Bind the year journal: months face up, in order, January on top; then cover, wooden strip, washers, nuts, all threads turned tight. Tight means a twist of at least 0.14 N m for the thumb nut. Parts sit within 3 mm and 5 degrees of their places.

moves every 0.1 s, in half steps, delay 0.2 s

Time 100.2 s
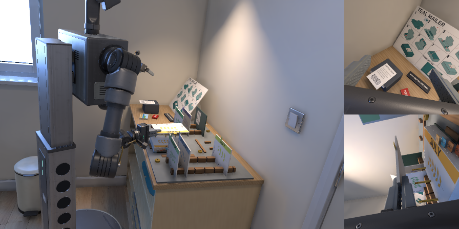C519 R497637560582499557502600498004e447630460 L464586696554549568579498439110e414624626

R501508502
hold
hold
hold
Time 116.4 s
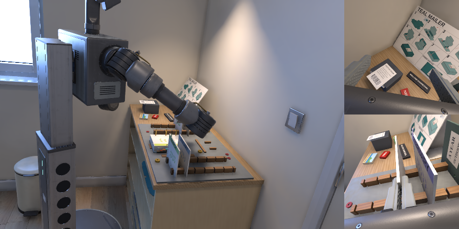C519 R529635618478535591597500524004e537592494 L465586696554549568579498439110e414624626

R498422501
R496416495504504505500
R488426485508512516500
R481444475513522525500
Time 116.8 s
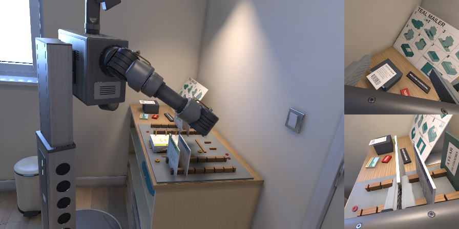C519 R529625618478535591597500524004e539588493 L465586696554549568579498439110e414624626

R474456467516530533500
R470470457518536540500
R466480452521538541500
R462492447522540543500
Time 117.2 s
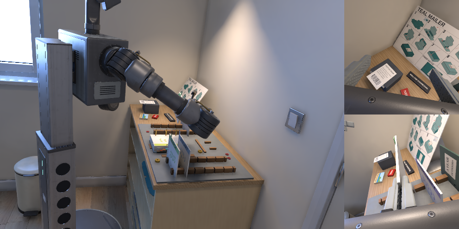C519 R525612613487525596598515509004e537589484 L465586696554549568579498439110e414624626

R460502442522540545500e426572447
R461510437524540545500
R460520434526538544500
R459530432527538541500
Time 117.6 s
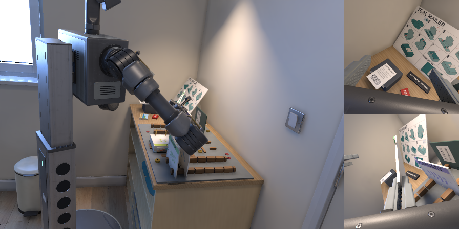C519 R518609602510510599587547486004e525603471 L465586696554549568579498438110e414624626

R461536431529540541500
R462542429531542540500
R462548429531542540500
R465550430531540540500
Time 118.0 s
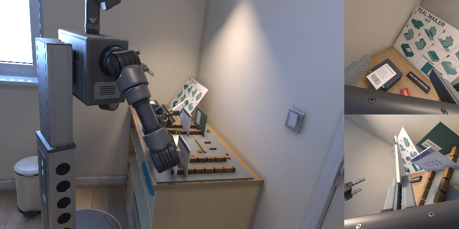C519 R510614589533500594566572477004e499620462 L465586696554549568579498438110e414624626

R468552433530538538500e373526496
R470552439530538536500e384520503
R472552444532536536500
R477548453528532531500
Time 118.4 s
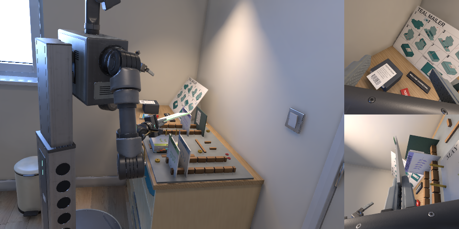C519 R502625572564495577529594482004e470629458 L464586696554549568579498439110e414624626

R481544464521526524500
R487538475514518516500
R494528489507508508500
R499520498
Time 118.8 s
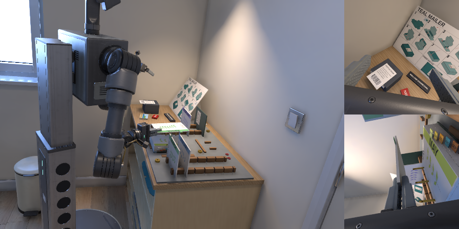C519 R498636561581499559504600497004e450630460 L464586696554549568579498439110e414625626

R501510502
R501504502
hold
hold
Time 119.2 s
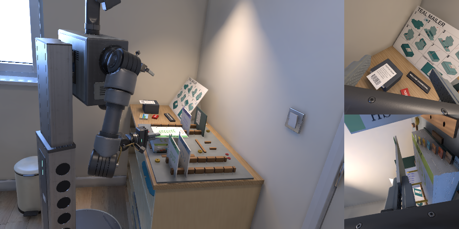C519 R497640559583500556500600500004e447631461 L465586696554549568579498439110e414625626

R500504500
R502510499
R500514500
R500516500499498498500
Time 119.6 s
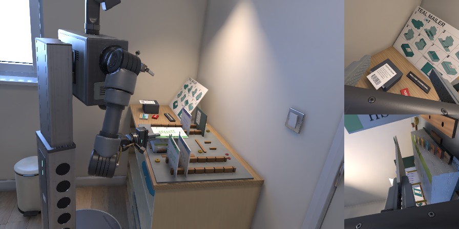C519 R497641559583500556500600500004e447631461 L465586696554549568579498439110e414625626

R500514500490498497500
R500510500484500497500
R499508503480500497500
R499508503479500495500
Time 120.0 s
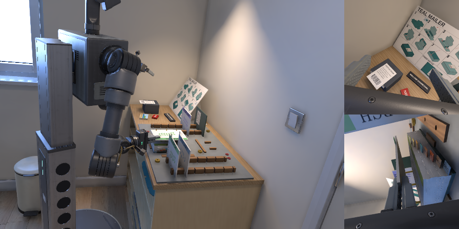C519 R497644559582501557501600495004e447631461 L465586696554549568579498439110e414625626

R499506503488500496500
R500502500
hold
hold
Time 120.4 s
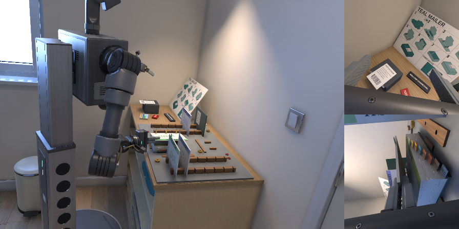C519 R497646560583506556504599484004e447631461 L465586696554549568579498439110e414625626

R500500500500500500514
hold
hold
hold
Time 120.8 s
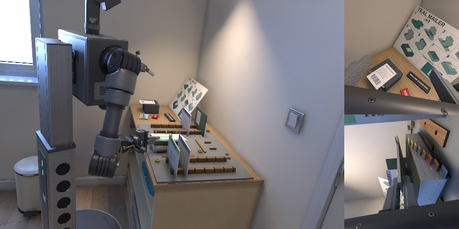C519 R497646560583506556504599484015e447631461 L465586696554549568579498439110e414625626

R497500499499500503500
R492500494496500506500
R478500486494500508500
R464500477
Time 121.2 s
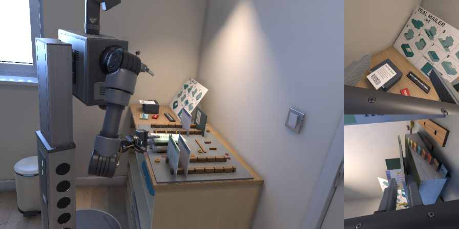C519 R497646560583507556502599484018e447631461 L465586696554549568579498439110e414625626

R458496470e479486476
R455490469
R467480465497494492500
R483470453491484480500
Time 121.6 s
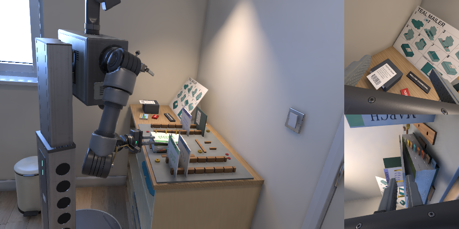C519 R489645554582511556499598481018e443629457 L464586696554549568579498439110e414625626

R501458438484472467500
R516450426481464458500
R527448420480462454500
R535444413480460454500
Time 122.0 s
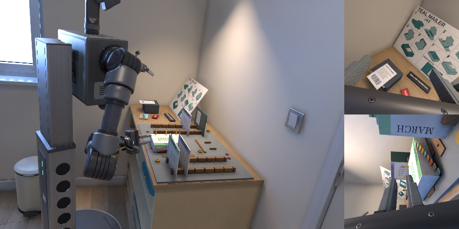C519 R486638543574503567520595474018e449621443 L464586696554549568579498439110e414625626

R542442409479460452500
R548446407480460454500
R552450407478462455500
R557456408477460453500
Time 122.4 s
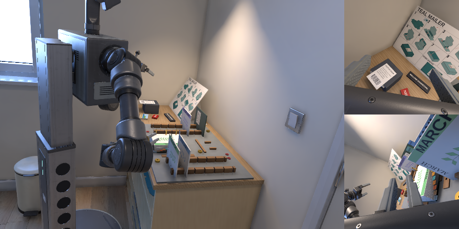C519 R494626524550493586558577472018e478597421 L465586696554549568579498439110e414625626

R557466414476460455500
R556474419476462455500
R553490426476462455500
R550508436475462458500
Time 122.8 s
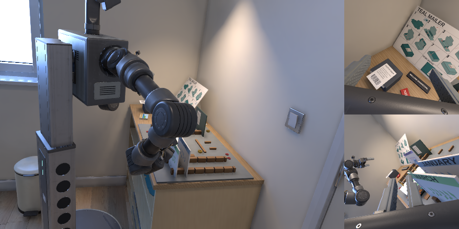C519 R506618505520498598586549483018e505563417 L465586696554549568579498439110e414625626

R548526449473462459500
R542544464471460459500
R535554484472462463500
R522558503474468469500
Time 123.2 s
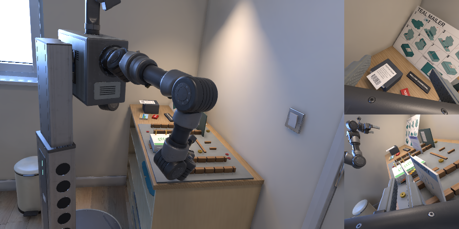C519 R517621492492516598598518505018e517545423 L465586696554549568579498439110e414625626

R508550523481478477500
R496536544490490489500
R488524551
R487516543
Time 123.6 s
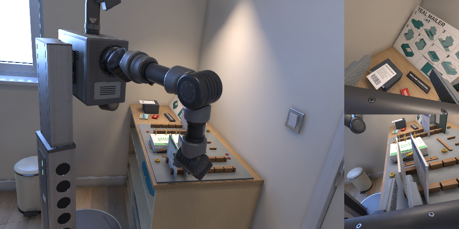C519 R520632494477533592597500524018e520542426 L465586696554549568579498439110e414625626

R493510528
R498504511
hold
hold
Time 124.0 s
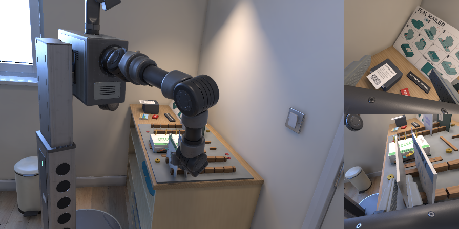C519 R519635502477534591597500524018e518546425 L465586696554549568579498439110e414625626

R500500500500500500482
hold
hold
hold
hold
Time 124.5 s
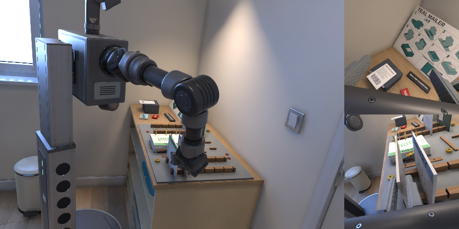C519 R519635502477534591597500524017e518546425 L465586696554549568579498439110e414625626

hold
R498488501
R498470501
R501446502
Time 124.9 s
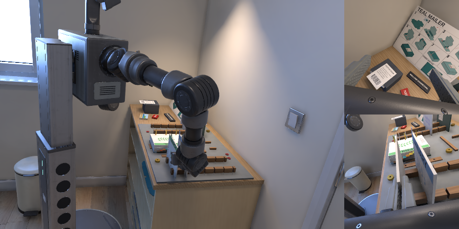C519 R519635502478534591597500524004e518546425 L465586696554549568579498439110e414625626

R500424500
R496420508504504505500
R491434522510510516500
R485452537518518526500
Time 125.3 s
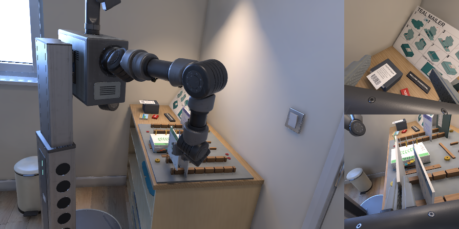C519 R519622502478535591597500524004e523534430 L465586696554549568579498439110e414625626

R484466546522524533500
R483482553526530538500
R479494560528532543500
R476502566529534545500
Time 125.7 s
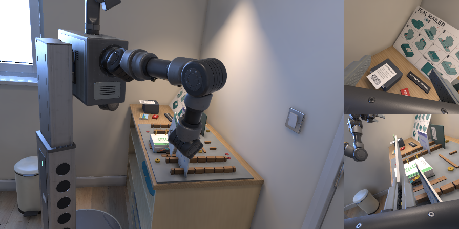C519 R516613511487519597598518510004e523533429 L465586696554549568579498439110e414625626

R475510566526534544500
R475518566527536546500
R475522568527536546500
R473528569526536544500
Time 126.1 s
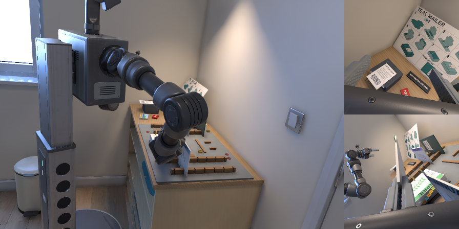C519 R511614525510498600587549493004e512558421 L465586696554549568579498439110e414625626

R473534567526536544500
R474536564527536546500
R475538562524536545500e387632565
R476540559524536545500
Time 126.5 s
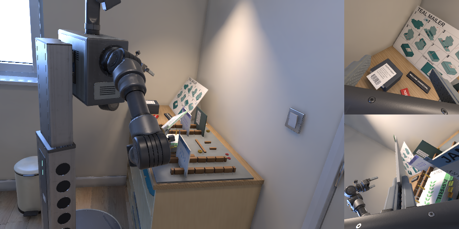C519 R505620539539486591562577485004e491592422 L465586696554549568579498439110e414625626

R477540555526536544500
R479540548523536543500
R479540543521534541500
R483538536519530536500
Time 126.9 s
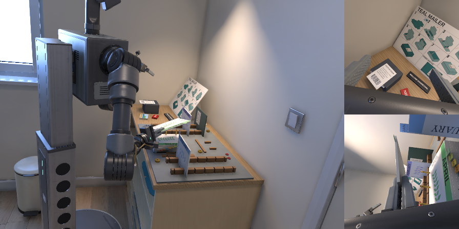C519 R500629552567489574528595489004e465618439 L465586696554549568579498439110e414624626

R487536528517524530500
R491532518512516521500
R496526508
R498518501
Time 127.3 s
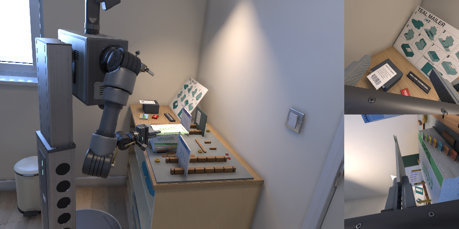C519 R497637559582499557502600499004e443628457 L464586696554549568579498439110e414624626

R500510500500500500500
R500504500
hold
R500500500
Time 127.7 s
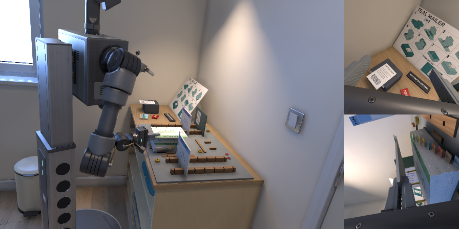C519 R497641559583500556500600500004e440629460 L465586696554549568579498439110e414624626

hold
hold
R502504499
R502508499502500499500
R500512500
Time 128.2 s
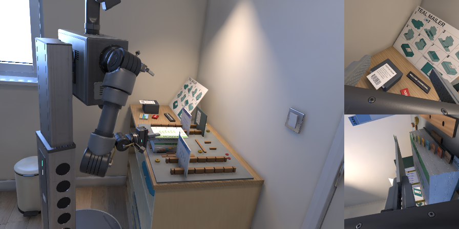C519 R497641559583500556500600500004e440629460 L465586696554549568579498439110e414624626

R500514500499500498500
R500512500492500496500
R500506500483500495500
R499504503479500495500
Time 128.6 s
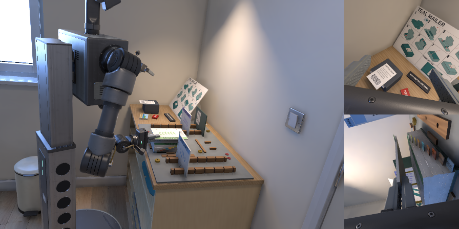C519 R497643559583500556500600500004e441629460 L465586696554549568579498439110e414624626

R499504503480500497500
R501502502489500498500
R500500500
hold
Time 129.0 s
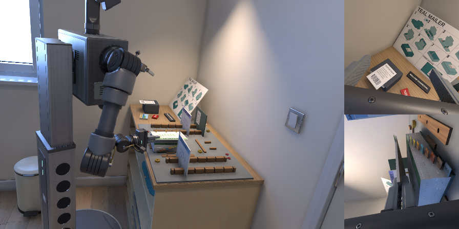C519 R497645560583505556503599486004e440630461 L465586696554549568579498439110e414624626

hold
R500500500500500500514
hold
hold
hold
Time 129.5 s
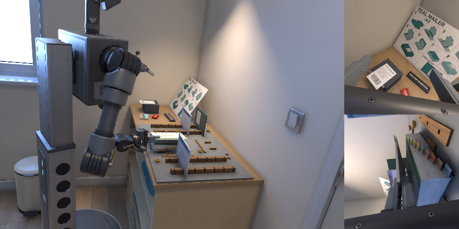C519 R497645560583506556504599485006e440630461 L465586696554549568579498439110e414624626

R497500497498500501500
R492502494496500506500
R480502486494500508500
R464498477
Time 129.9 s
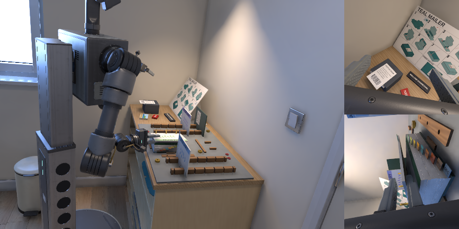C519 R497645560583506556503599484018e440630461 L465586696554549568579498439110e414624626

R456494471
R456490471e476482474
R466484482497496497500e493486475
R482478498488488491500
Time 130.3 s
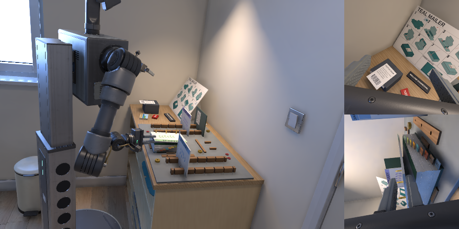C519 R490645555583511555500598482018e436627456 L465586696554549568579498439110e414624626

R502472516479478484500
R517468530475470477500
R530466543472464474500
R539464552467462471500
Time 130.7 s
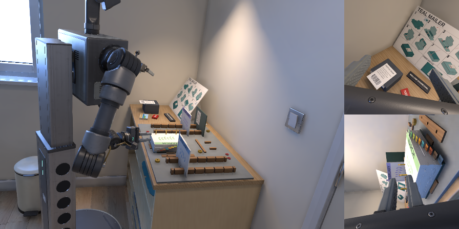C519 R486640554578511561508596474018e438625451 L464586696554549568579498439110e414624626

R547462560465460468500
R552462564465458468500
R560466568465458468500
R564468569467458467500
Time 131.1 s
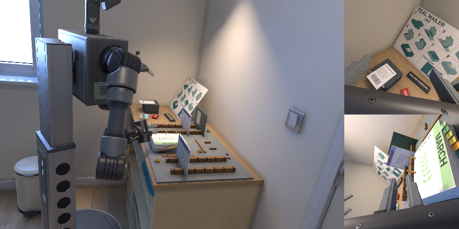C519 R494632565561512578537583458018e459626450 L465586696554549568579498439110e414624626

R569472569468458464500e681448534
R573476568470458464500
R577482568472456463500
R583490566474454462500
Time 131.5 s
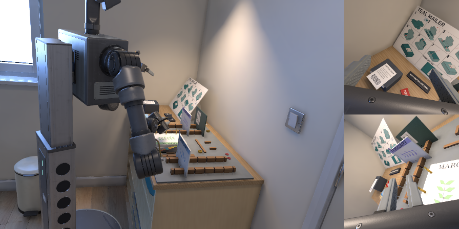C519 R507625580539520590569558457018e494620456 L465586696554549568579498439110e414624626

R583502560479452465500
R581510556484448467500
R578520553489448468500
R573526551494448472500
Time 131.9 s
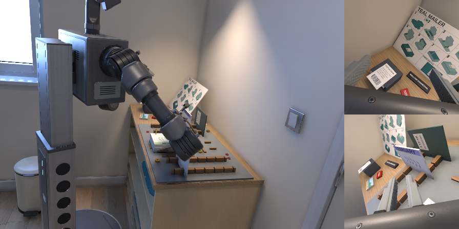C519 R524623594515529594593528476018e524601465 L465586696554549568579498439110e414624626

R560528551498452475500
R546528552500462481500
R526528555500474487500
R503524556500488494500
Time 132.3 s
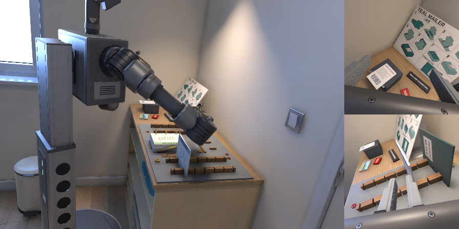C519 R539628606487533593599506512018e536592480 L465586696554549568579498439110e414624626

R490520555
R488518544
R493512528
hold
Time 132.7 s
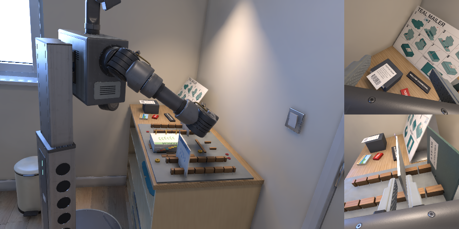C519 R542633618477534591597500524018e537592496 L465586696554549568579498439110e414624626

hold
hold
R498498501
R498500501500500500482
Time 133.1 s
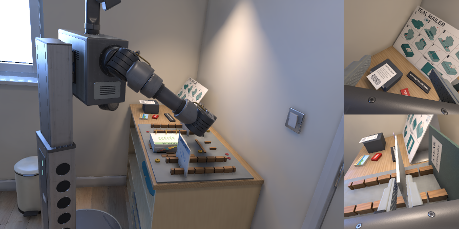C519 R541635621478534591597500524018e536593500 L465586696554549568579498439110e414624626

hold
R500500500
hold
R500496500
